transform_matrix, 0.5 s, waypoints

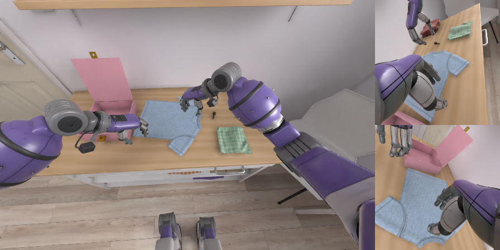R 517 -54 893, 0 0 -100, 58 81 0, 44, tips 15 17 124, 21 77 126, 4 77 126, -13 77 121. L 409 167 883, 0 0 -100, -56 83 0, 44, tips 15 -17 124, 21 -77 126, 4 -77 125, -13 -77 122. Base. Head -5 55. Camera 156 -6 1308, 57 -5 -82, -9 -100 0
right matrix: -0.811 0.585 -0.002 0.517 0.585 0.811 -0.003 -0.054 0.000 -0.004 -1.000 0.893; gripper: 0.044; thumb: 0.015 0.017 0.124; index: 0.021 0.077 0.126; middle: 0.004 0.077 0.126; ring: -0.013 0.077 0.121
left matrix: -0.827 -0.562 0.000 0.409 -0.562 0.827 0.001 0.167 -0.001 0.001 -1.000 0.883; gripper: 0.044; thumb: 0.015 -0.017 0.124; index: 0.021 -0.077 0.126; middle: 0.004 -0.077 0.125; ring: -0.013 -0.077 0.122
base: 0.000 0.000 0.000
head: -0.086 0.961

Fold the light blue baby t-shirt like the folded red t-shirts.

right middle: 0.004 0.076 0.126
left matrix: -0.827 -0.562 0.000 0.409 -0.562 0.827 0.002 0.167 -0.001 0.001 -1.000 0.883; gripper: 0.045
base: 0.001 0.050 -0.002
